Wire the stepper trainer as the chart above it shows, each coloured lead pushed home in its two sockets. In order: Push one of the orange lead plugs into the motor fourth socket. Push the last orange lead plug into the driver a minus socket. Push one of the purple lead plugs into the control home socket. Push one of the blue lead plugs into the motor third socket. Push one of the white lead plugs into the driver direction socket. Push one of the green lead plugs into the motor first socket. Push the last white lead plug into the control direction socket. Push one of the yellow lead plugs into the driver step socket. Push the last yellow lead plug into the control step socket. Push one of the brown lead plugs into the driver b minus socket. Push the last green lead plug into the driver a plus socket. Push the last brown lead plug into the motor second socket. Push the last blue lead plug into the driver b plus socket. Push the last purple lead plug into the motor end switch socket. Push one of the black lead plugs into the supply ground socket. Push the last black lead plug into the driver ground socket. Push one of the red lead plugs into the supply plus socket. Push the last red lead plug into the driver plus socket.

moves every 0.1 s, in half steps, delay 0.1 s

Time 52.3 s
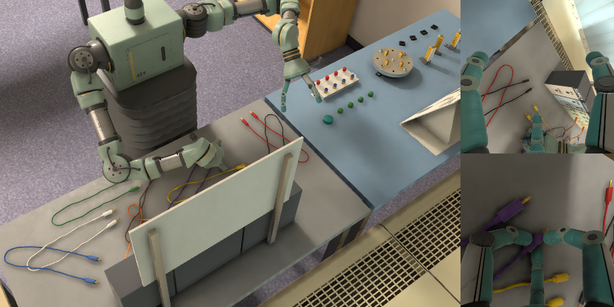C552 R499861528519582553596472509018t500484633i515509633m485509633e419825488 L576800546535567435533426441142t500582647i571459647m429459647e560774654

Rt500504500i495497500m504497500
Rt500500499i498499498m502499498
Rt500502497i495498496m505497496
Rm504497496
Rt500503498i497498498
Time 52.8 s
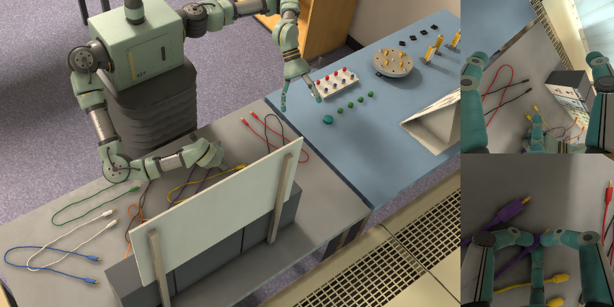C552 R499861528519582554595471509012t500485632i511506632m488507633e418825488 L576800546535567435533426441142t500582647i571459647m429459647e560774654

R497498501m504496497
R497494501t500504497i499499500m505496496
R497486501t500505497i498499500m506495495
R497478501i499499501m505495496
R497472501
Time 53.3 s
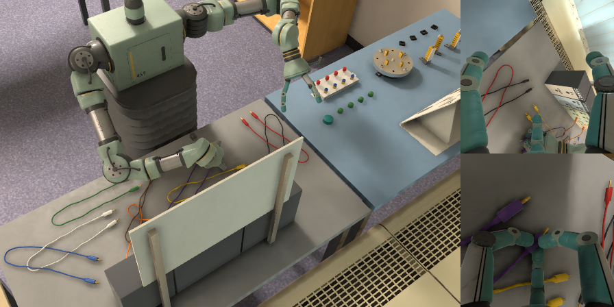C552 R499860528519582553595472509009t500486632i509505630m489508632e419824488 L576800546535567435533426441142t500582647i571459647m429459647e560774654

R496478502
Rm505494496
R497494501
hold
Rm504493495
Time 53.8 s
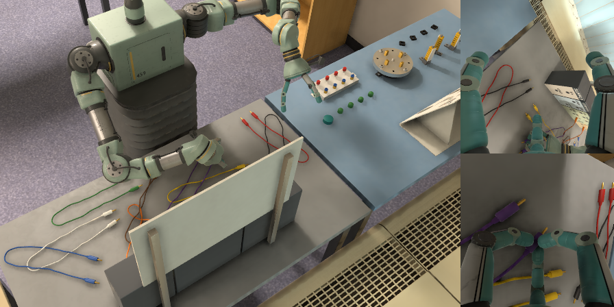C552 R499857528519582553595472509009t500486632i509505631m489508632e419822487 L576800546535567435533426441142t500582647i571459647m429459647e560774654

hold
Ri501500500
R497488501500502500500t500506496i499500500m505492495
R497470501500506500500m505492494
R498454496501516498500t500507495
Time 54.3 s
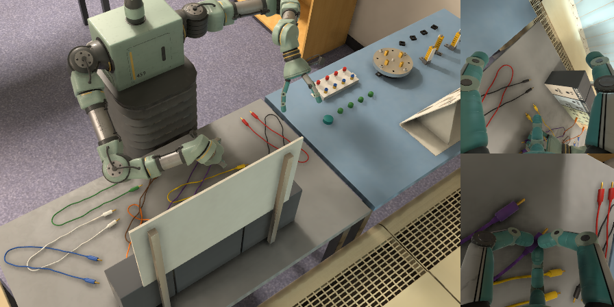C552 R499855528520582553596472508009t500486632i509505631m489507632e419821486 L576800546535567435533426441142t500582647i571459647m429459647e560774654

R497450491504528498500m506492494e481488485
R496454481504538498500i500499500e474494485
R497460473504544498500
R500464468504544498500
R501466467504544498500
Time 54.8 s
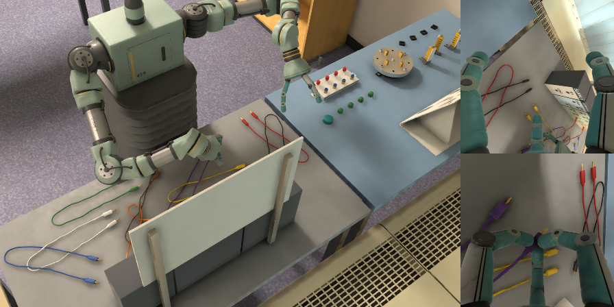C552 R499846525533581548594471484009t500486632i509505631m489507632e414820483 L575800546535567435533426441142t500582647i571459647m429459647e560774654

R501468464502544497500
R500470461502544497500i500500501m506491494
R498472460502544497500
R498474460502544497500e477500494
R498478460501544496500
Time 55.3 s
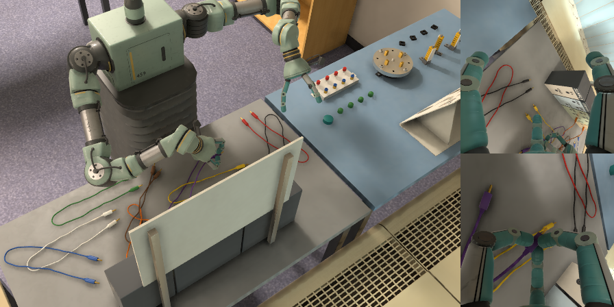C552 R500839515551579534581470450009t500486632i509505631m488507632e406817479 L576800546535567435533426441142t500582647i571459647m429459647e560774654

R497480459501544496500
R496484456501544496500
R496484456501544496500
R496486456501544496500
R495488455501544496500
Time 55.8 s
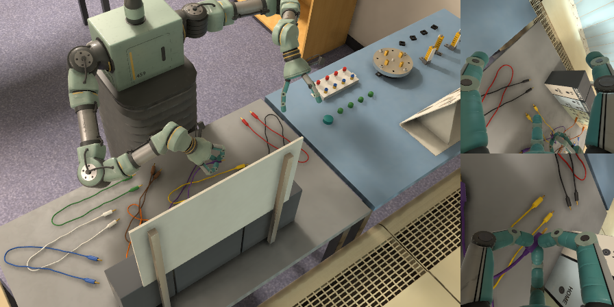C552 R501836505561577517561468428009t500486632i509505632m488507632e402817478 L576800546535567435533426441142t500582647i571459647m429459647e560774654

R493492454501544496500
R492494455499544497500
R492494455499544497500t500508494i501500501m507491493
R493494457499544497500e499510504
R495496455499546494500
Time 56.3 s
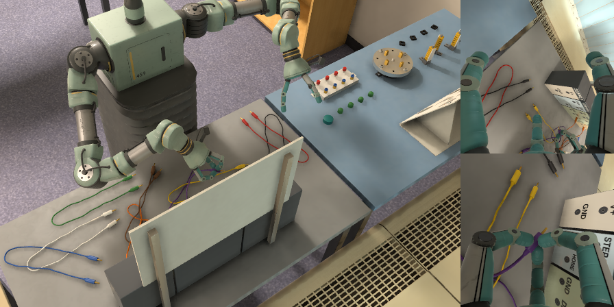C552 R500835493565576493529467410010t500486632i509505632m488507633e400817478 L576800546535567435533426441142t500582647i571459647m429459647e560774654

R493500457498546496500
R496502456498544496500
R498504457498544496500
R501506457498544496500
R501508457498544496500
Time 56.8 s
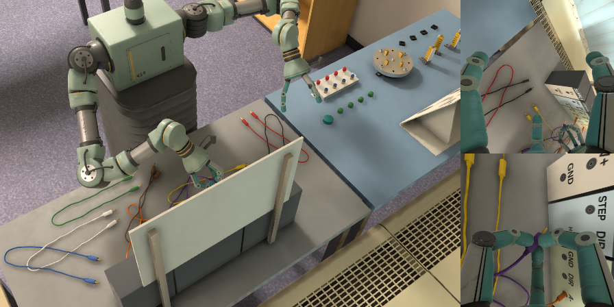C552 R500836484562574473499466406010t500486632i510505632m488507633e401820479 L576800546535567435533426441142t500582647i571459647m429459647e560774654

R504514459498544496500
R509518462498544496500
R511524466497544498500
R516526470497544498500
R518530471497542498500e554536545
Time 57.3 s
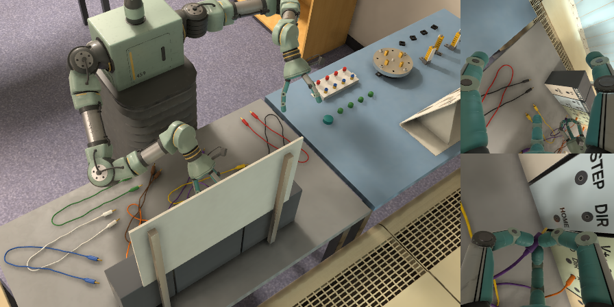C552 R502841473549572450464465414010t500486632i510505632m488507633e410824485 L576800546535567435533426441142t500582647i571459647m429459647e560774654

R522532469497540498500e555542555
R522530469497530498500e547538552
R524520465i499500500m508490492e535522537
R518510471498506499500t500509493i498499499m509489491e522510520
Rt500508494i499500500m508490492e513504509
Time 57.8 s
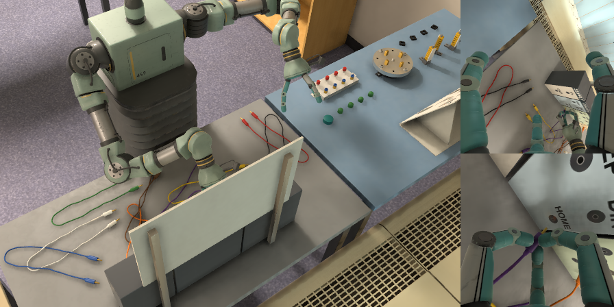C552 R507847466539571441447464423010t500486632i510505632m488507633e419831494 L576800546535567435533426441142t500582647i571459647m429459647e560774654

R500498493t500507495m506491493
hold
Rm507491493
hold
R500496500
R501496498
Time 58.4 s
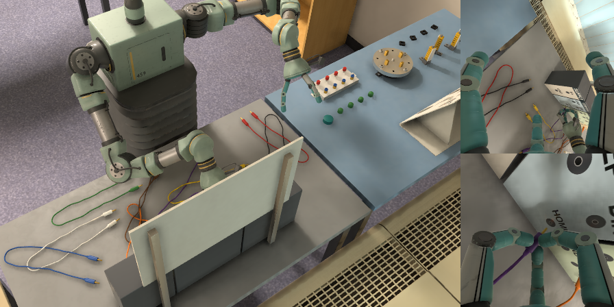C552 R508847465539570440447464423010t500486632i510505632m488507633e420832494 L576800546535567435533426441142t500582647i571459647m429459647e560774654

R503496495
R503498495
R502498494
R502498494
R502496494
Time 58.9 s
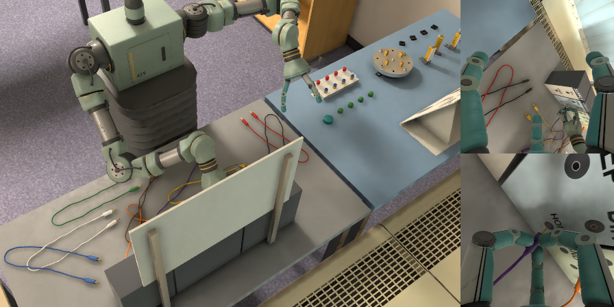C552 R509847464539570440447464423010t500486632i510505632m488507633e420831494 L576800546535567435533426441142t500582647i571459647m429459647e560774654

R502496494
R502496494
R502498494
R501498496498498499500
hold
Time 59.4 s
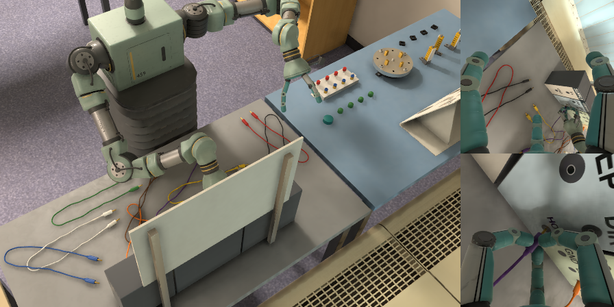C552 R510847462539570440447464423010t500486632i510505632m488507633e421830494 L576800546535567435533426441142t500582647i571459647m429459647e560774654

R498496499
hold
hold
hold
R498496499497500498500t500508494i499499499m509490491
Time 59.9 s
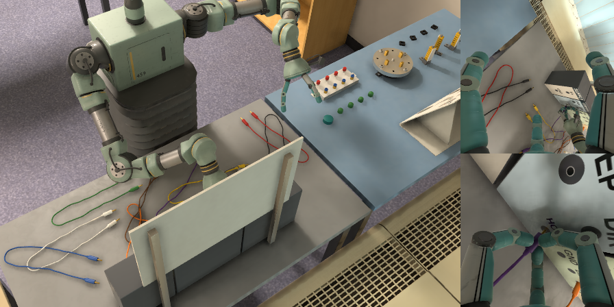C552 R510847462540570440448464423010t500486632i509505632m488507633e421830493 L576800546535567435533426441142t500582647i571459647m429459647e560774654

R499496497493498495500t500509493i498498498m510489490
R501496496487498491500i497498498
R502496494481498485500t500508494i500500501m509490491
R500498493475498480500t500509493i499500500m510489489
R500498493473498479500t500508494i502501501m509490491
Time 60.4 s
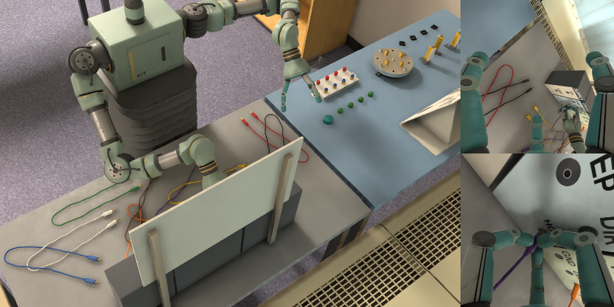C552 R511847461545560434445460426009t500486632i508504632m488507632e417832493 L576800546535567435533426441142t500582647i571459647m429459647e560774654

R502496494475500483500t500506497i499500498m506493495e480520511
R503494492480500486500t500507496i497499497m508492494
R504496491487500491500t500508495i493497494m510492492
R505496486t500509494i493496494m511491491
R507496486t500510493m512490489
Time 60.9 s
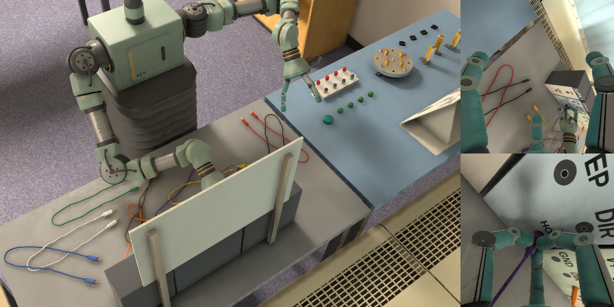C552 R512847459551546427442456432007t500486632i506503628m487506632e414835494 L575800546535567435533426441142t500582647i571459647m429459647e560774653

R509496484t500511492i494496495m514489488
Rt500512492
hold
Ri494496496
hold
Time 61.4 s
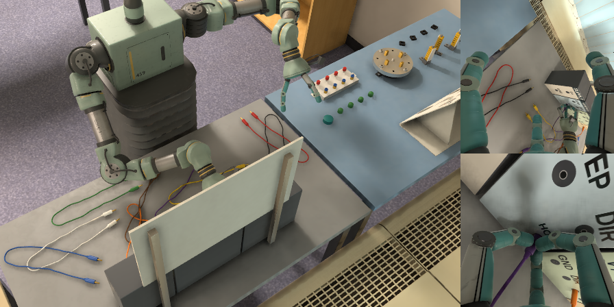C552 R513847459551546427442456432007t500486632i505503627m487506632e414834494 L575800546535567435533426441142t500582647i571459647m429459647e560774653

hold
R499496497t500506496i497498498m508494494
R496496502t500500499i499500500m501500500
R497496505t500498500i501501500m499501500
R495498507t500497500i503502500m498501500
R493496510t500497500i504502500m497501500e502510511
R488492514t500500501i501500500m500499500e500516514
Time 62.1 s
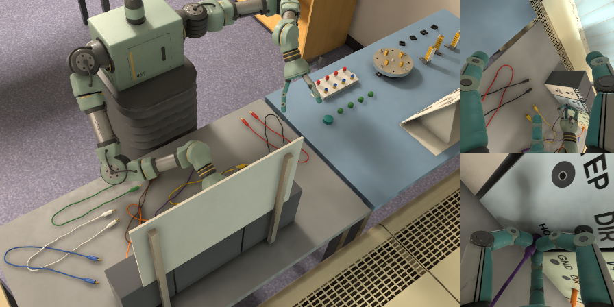C552 R513847459551546427442456432011t500483632i507504627m485508632e414835495 L576800546535568435533426441142t500582647i571459647m429459647e560774654

R480474525500498500500t500496500i507504502m495502500
R469456537502496501500t500496500i509505503m495503500
R457434548505490503500i509505504m497503500
R444422549508486506500e485504497
R420428528509482508500i503502502e459496482
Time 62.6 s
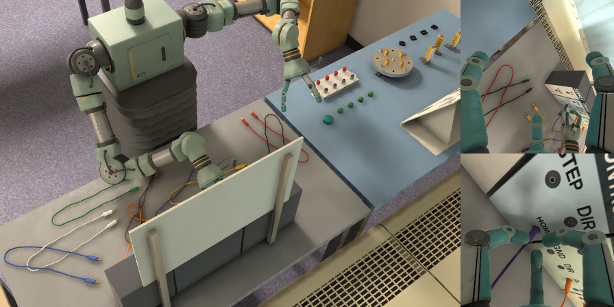C552 R507838466553548430445456429025t500479632i516509631m481511632e411839497 L576800546535567435533426441142t500582647i571459647m429459647e560774654

R400448501509482508500e427488464
R386470472510482510500t500500501e392480452
R381486457510480510500i501500501e371468447
R380494449510480510500e357458450
R381498447509480508500e351450458
